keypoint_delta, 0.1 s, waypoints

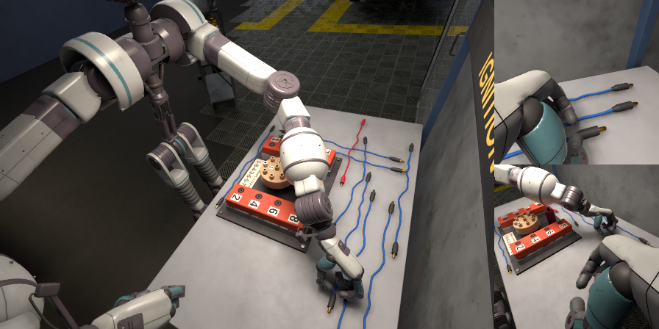R -280 560 186, -26 80 53, 96 18 20, 6, tips 24 39 133, 26 77 135, 8 54 93. L 146 788 240, -24 88 -42, -87 0 49, 6, tips 24 -39 133, 27 -77 135, 8 -54 93. Base. Camera 807, -10 70 70, 99 14 0

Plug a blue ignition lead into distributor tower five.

R500501499504500502495498500t500500500i500500500m500500500 L492512488504500499496500503t500500500i499500500m500500499 B500500500
